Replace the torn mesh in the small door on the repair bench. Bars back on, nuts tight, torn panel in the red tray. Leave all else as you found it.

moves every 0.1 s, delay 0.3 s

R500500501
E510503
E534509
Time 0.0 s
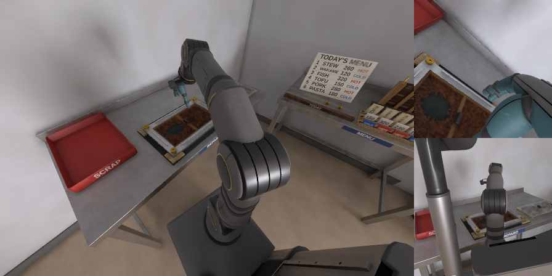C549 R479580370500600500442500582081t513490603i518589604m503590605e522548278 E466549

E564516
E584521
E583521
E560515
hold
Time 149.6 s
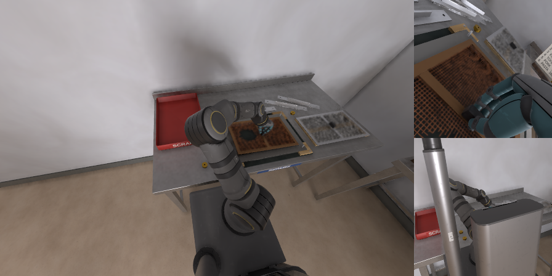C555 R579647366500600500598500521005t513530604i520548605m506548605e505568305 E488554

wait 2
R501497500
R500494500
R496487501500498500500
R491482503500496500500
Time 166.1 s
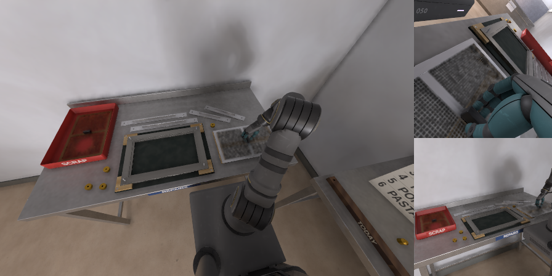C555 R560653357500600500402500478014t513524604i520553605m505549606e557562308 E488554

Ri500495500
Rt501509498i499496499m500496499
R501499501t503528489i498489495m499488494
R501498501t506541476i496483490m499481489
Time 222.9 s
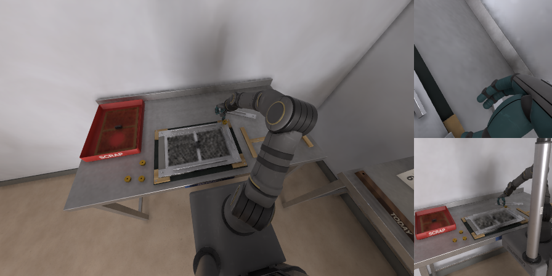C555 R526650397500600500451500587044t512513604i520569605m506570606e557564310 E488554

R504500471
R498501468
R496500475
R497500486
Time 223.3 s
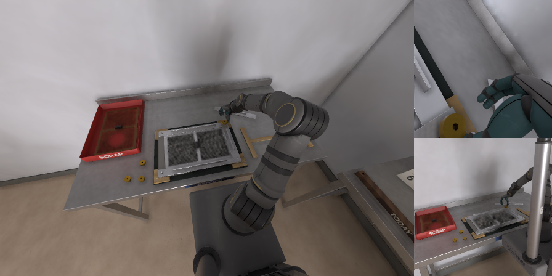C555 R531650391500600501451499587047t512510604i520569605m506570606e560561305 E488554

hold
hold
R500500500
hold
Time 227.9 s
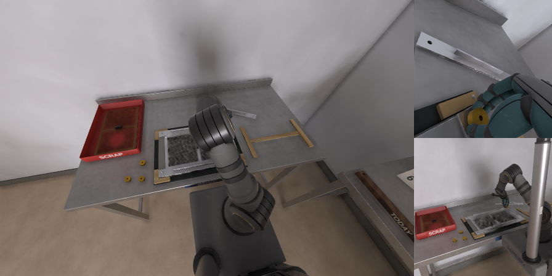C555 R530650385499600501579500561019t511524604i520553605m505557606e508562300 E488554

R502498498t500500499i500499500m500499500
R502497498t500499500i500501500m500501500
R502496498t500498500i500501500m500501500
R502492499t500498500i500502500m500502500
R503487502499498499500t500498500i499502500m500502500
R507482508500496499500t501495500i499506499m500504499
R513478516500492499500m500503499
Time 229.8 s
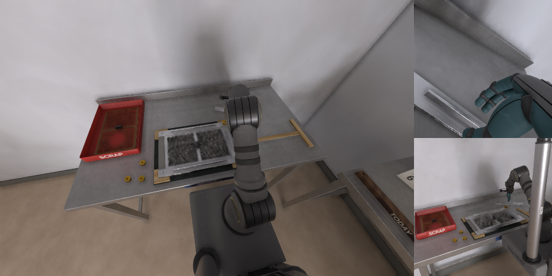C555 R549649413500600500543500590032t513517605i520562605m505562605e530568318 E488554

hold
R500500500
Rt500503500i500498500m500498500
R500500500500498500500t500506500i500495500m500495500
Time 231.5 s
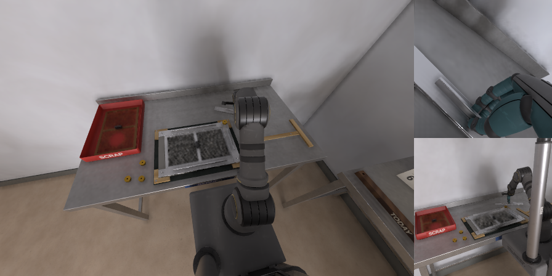C555 R549655413500600501529499596002t513532605i520547606m505547606e536570320 E488554

Rt507541468i494478486m498479485
Rt507539470
Rt507540470i495477487m499479486
Rt507540471
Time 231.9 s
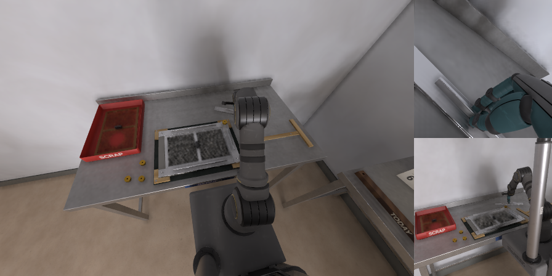C555 R549655413500600501529500596000t513535604i519545605m504545605e536570320 E488554

R500498501i494478488
R500497501
R500494501
R500492500
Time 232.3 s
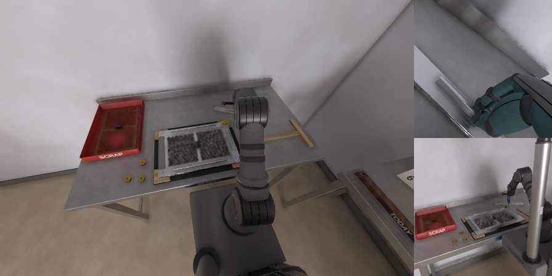C555 R549655413500600501529499596000t513535604i520545605m505545605e536570320 E488554

R500488500
R500487500
R501487500
R501489500
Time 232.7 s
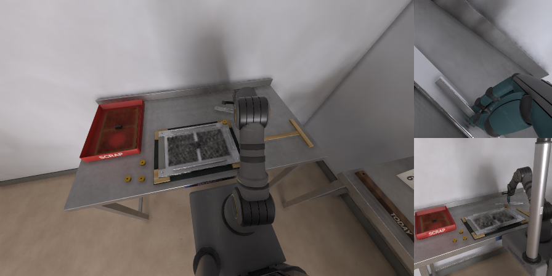C555 R549654414500600501529500596000t513535604i520545605m505545605e536569319 E488554

hold
hold
hold
hold
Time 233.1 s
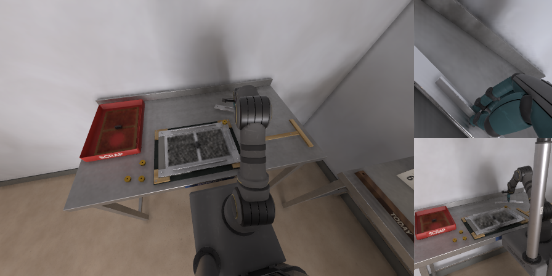C555 R549650414500600501529500596000t513535604i520545605m505545605e536568318 E488554

R500497500
R500493499
R497487498500498500500
R494482495500496500500
R487479490500492500500
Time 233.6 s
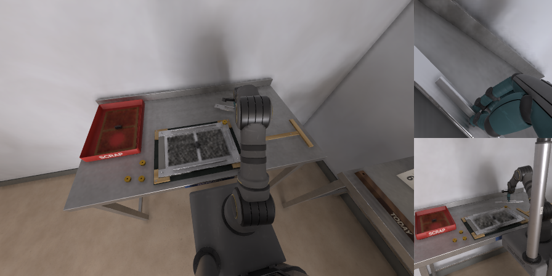C555 R549649414500600501529500596000t513535604i520545605m505545605e536567318 E488554

R479480484500488500500
R471484478500483501500
R465489474499479501500
R461494471499477501500
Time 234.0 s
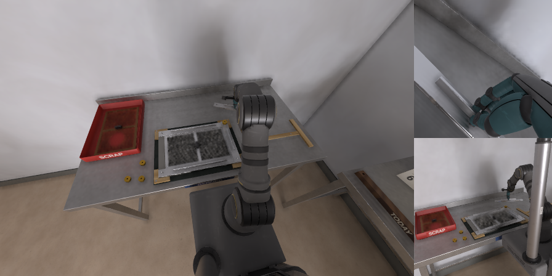C555 R545644411500600501522499597000t513535604i520545605m505545605e537563314 E488554

R459496471500476501500
R459498470500475501500i494477487
R459499470500475501500
R459499470500475501500
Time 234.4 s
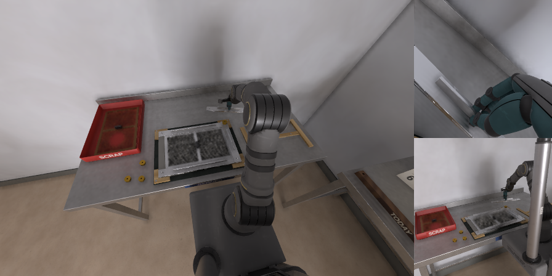C555 R534641402499600500498500600000t513535604i520545605m505545605e540558306 E488554

R459499470500476501500
R459499470500476501500
R459500470499476501500
R459499470499476501500
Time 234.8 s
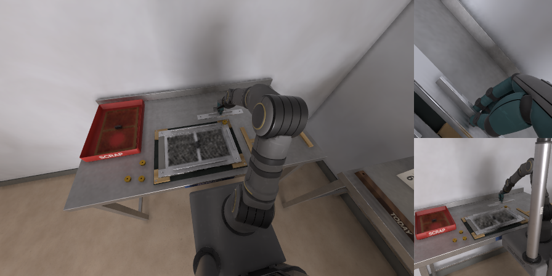C555 R520641392498600500471499596000t513535604i520545605m505545605e544555301 E488554

R459499471500476501500
R459499470500475501500
R459499471500475501500
R459499470500475501500
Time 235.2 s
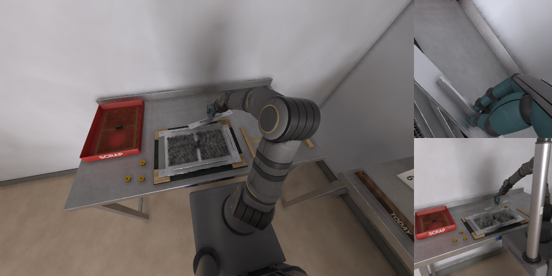C555 R507641382498600499446499584000t513535604i520545605m505545605e547554299 E488554

R459499471500476501500
R459500470500476502500
R459500470500476502500
R460499470500476502500e506507511
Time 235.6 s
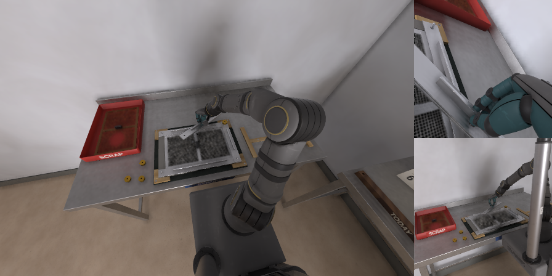C555 R494641372498600499425499566000t513535604i520545605m505545605e549554299 E488554

R460499470500476501500e504508513
R460499471501476501500e501509514
R459499471501476501500e497509516
R459499471501476501500e494509517
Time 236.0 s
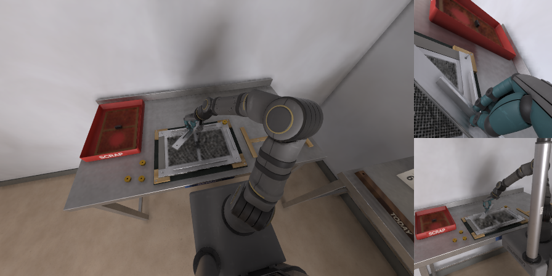C555 R480641362496600499410497544000t513535604i520545605m505545605e550556302 E488554

R459499470500476501500e491510518
R460499470500476501500t506539471i494476486m498480487e488511518
R460500470500476502500e486513518
R461502471501476502500e484514519
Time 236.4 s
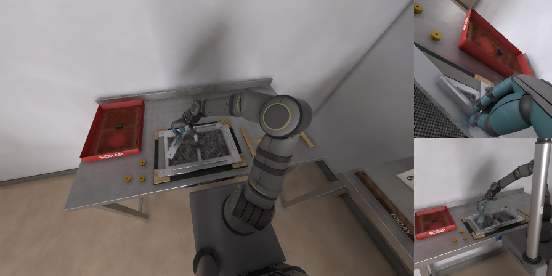C555 R467641353496600499402496518000t513535604i520545605m505545605e548559307 E488554

R464506473501478502500
R470509478501482501500
R477511483501486501500
R486510490
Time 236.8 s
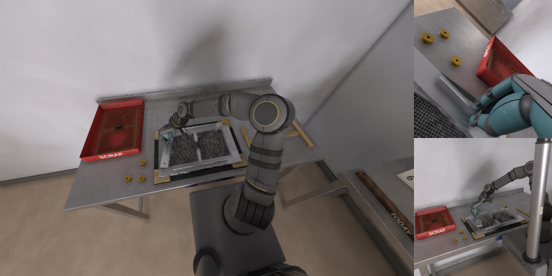C555 R454642343495600498401495491000t513535604i520545605m505545605e544563313 E488554

R492507495500495500500
R497504498
hold
hold
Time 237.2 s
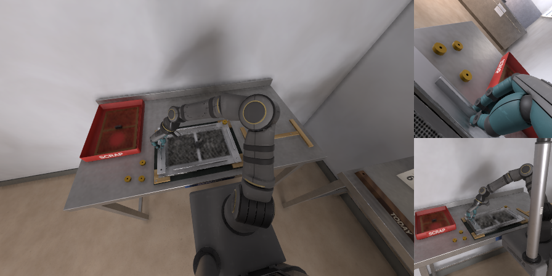C555 R448645338495600498402494479000t513535604i520545605m505545605e540567317 E488554

hold
R501499500500501501500
R502499500
hold
R502500500500501500500
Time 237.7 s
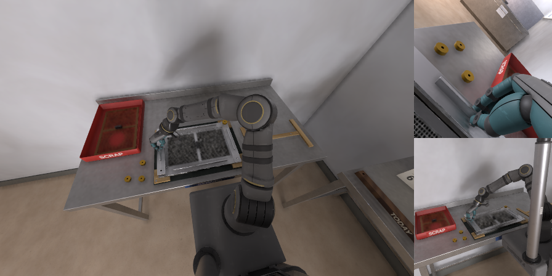C555 R448646338495600498403494478000t513535604i520545605m505545605e539567317 E488554

hold
R501501500
R501503501
R501504501
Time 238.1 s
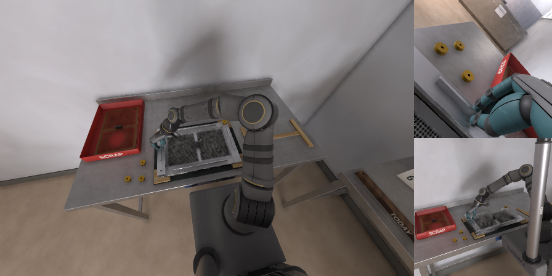C555 R448646338494600498402494479000t513535604i520545605m505545605e540567317 E488554

R501505501
R501504500
hold
hold
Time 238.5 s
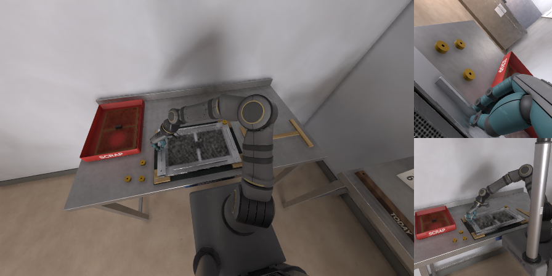C555 R448648338494600498402494479000t513535604i520545605m505545605e539567318 E488554

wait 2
R500500500
R500501500
R500504500
R500505500
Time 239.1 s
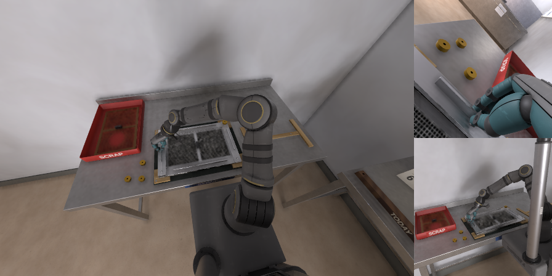C555 R448649338494600498402494479000t513535604i520545605m505545605e539568318 E488554

R500505500499500501500
R500504501
hold
R501500501500500500500
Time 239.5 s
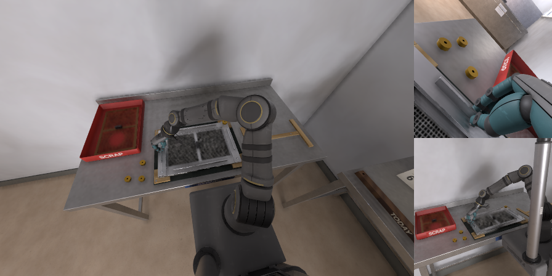C555 R448650338494600498402494479000t513535604i520545605m505545605e539569319 E488554

hold
Rt506539472
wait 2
Rt502522489i497487494m499489494
R500498500t500501500i500499500m500499500
R500496500t500499500i499501500m500501500
R500494500t500499500i499502500m499502500
R499488499500499500500t500499499i500502499m500502499
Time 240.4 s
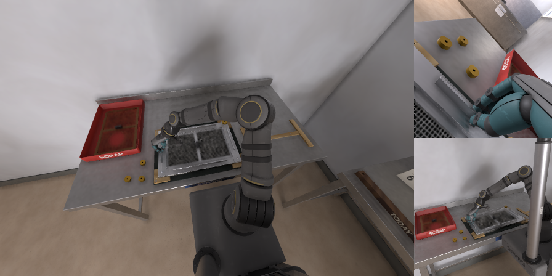C555 R448651338494600497402494479000t513534604i521545605m506545605e539569319 E488554

R496481496500498500500t500499499i500503499m500503499
R487477490501496499500t500492500i499508500m500508500
R477478484501493498500t499486500i500513500m500513500
R465487477502489497500t499482501i500517501m500517501
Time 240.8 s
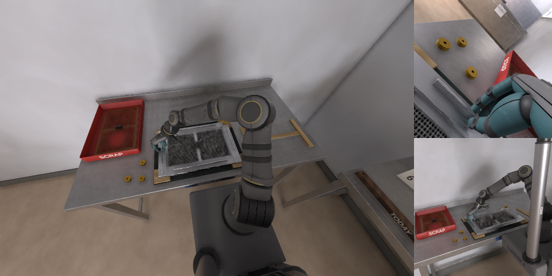C555 R448649338494600497402494479003t513531604i521547605m506547605e539568318 E488554

R457499472502487497500t500485500i500514500m500514500
R456512471502487497500
R461521474502488498500
R471521480501491498500t500498500
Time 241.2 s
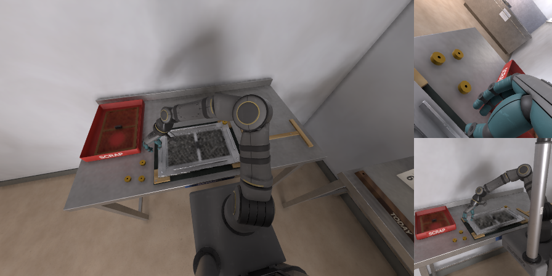C555 R440643333496600499404496471031t513518605i520561605m506562605e531567317 E488554

R481518487501494499500
R490511493
hold
hold
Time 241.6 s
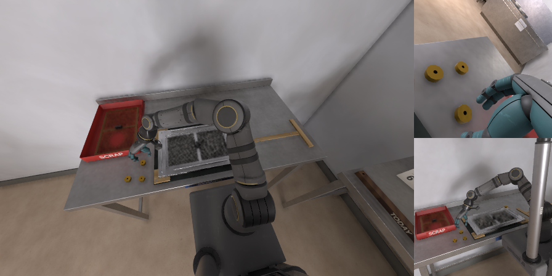C555 R428649324500600500409500459044t513511604i520567605m506568605e520573319 E488554

hold
hold
R501501500t500506500i500495500m500495500
R502503500
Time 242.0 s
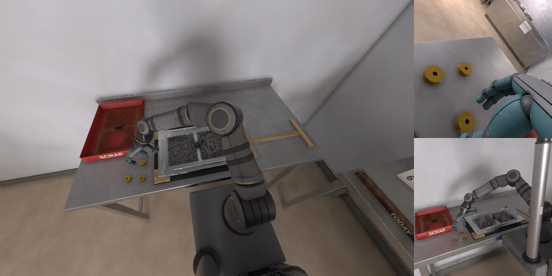C555 R426651323500600500410500457044t513511604i520567605m506568605e518574319 E488554

R503506500i500495500
R503509500499500500500t500504500i500495500m500496500
R502511500t500504500i500495500m500496500
R501511500t500504500i500495500m500496500
R501509500t500504500i500495500m500496500
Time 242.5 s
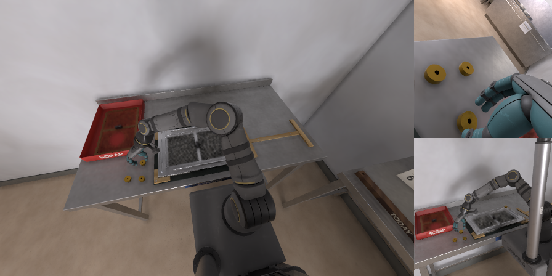C555 R426653323500600500410500457033t513516605i520562605m506563605e518574319 E488554

R501506500t500504500i500495500m500496500
Rt500504500i500495500m500496500
Rt499500500i499500500m500496500
Rt500503499i499499499m500499500
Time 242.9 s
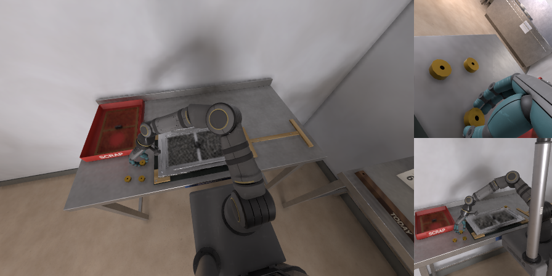C555 R426656323500600500410500457024t513520605i520556605m506558605e518576320 E488554

Rt500508498i499496499m499498499
Rt501512497i500495499m499497499
Rt501509498i500496499m500497499
R501497500t501509498i500495499
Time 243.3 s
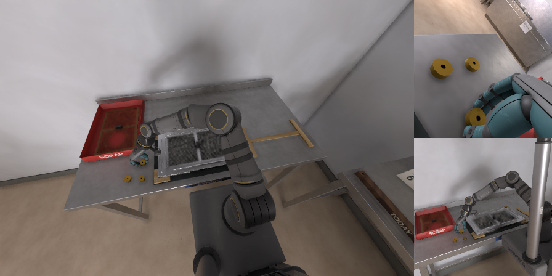C555 R426656323500600500410500457023t513521604i520555605m506556605e518576320 E488554

R501494500m500496499
R501487501
R501480502
R503473508
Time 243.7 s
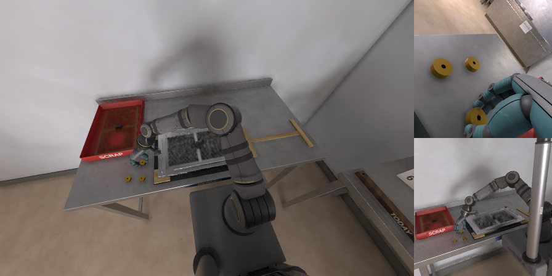C555 R427656323500600500410500457021t513522604i520555605m506556605e518576320 E488554

R506469516
R511470529500501500500
R516475541500502500500t501510498
R521482553t501512497i499494498m500495498
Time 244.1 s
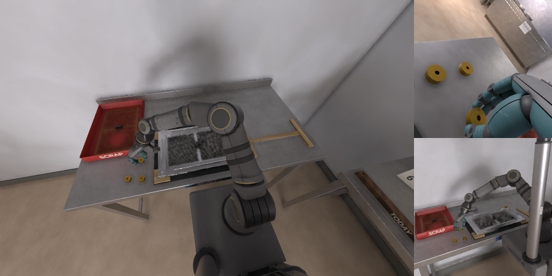C555 R427649325500600500410500457021t513522604i520554605m505556605e520573319 E488554

R524490561500503500500
R525497565t501512497i499493498m500494498
R525502566500503500500
R523507559
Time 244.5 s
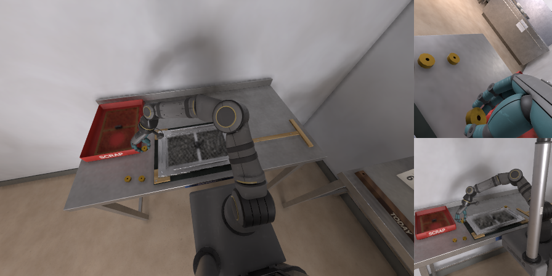C555 R432642340500600500409500459020t513522604i520554605m505556605e524574321 E488554

R520510551500502500500
R515512538
R510511525
R506507513501501500500t502509498i499496499m500496499
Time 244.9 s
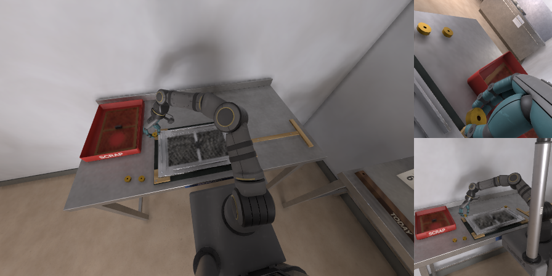C555 R440643359500600499408500461020t513522604i521554605m506556605e524582326 E488554

R503503506
hold
Rt501509498
hold
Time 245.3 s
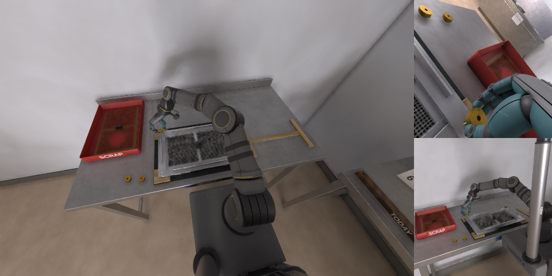C555 R442646366500600500407500462021t513522604i520554605m506556605e523586328 E488554

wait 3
R501498499
hold
hold
R500499500
hold
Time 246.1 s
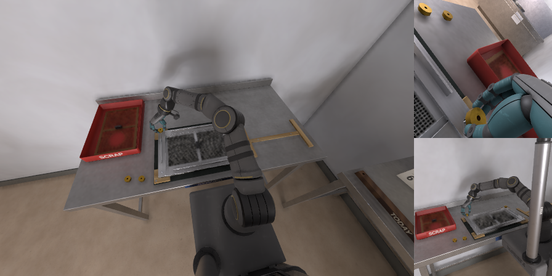C555 R442646366500600500407500463021t513522604i520554605m506556605e523586328 E488554

hold
hold
R501500500
R501502500
R501504500
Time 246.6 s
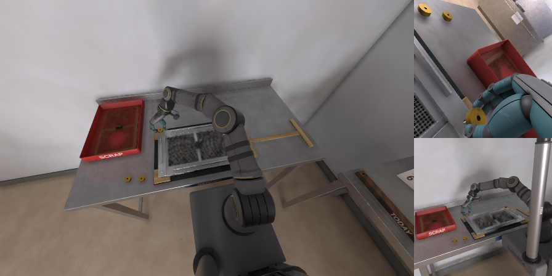C555 R442646366500600500407500463021t513522604i520554605m506556605e523586328 E488554

R501507500
R501507500
R501505500500504500500
R500502500500523500500
R500500500500545500500
